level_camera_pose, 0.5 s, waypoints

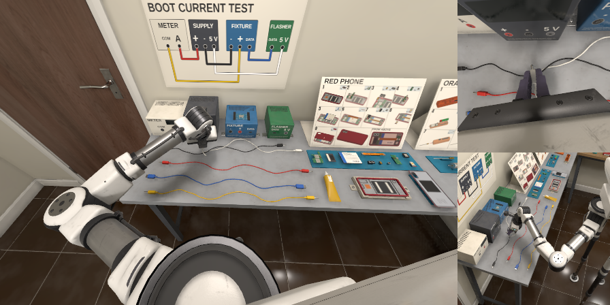R -112 529 510, -10 90 43, 98 2 20, 11. Camera 596, 0 76 66, 100 0 0
R472632378490590543598502520011

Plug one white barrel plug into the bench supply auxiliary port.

R478637389500590544600501497000
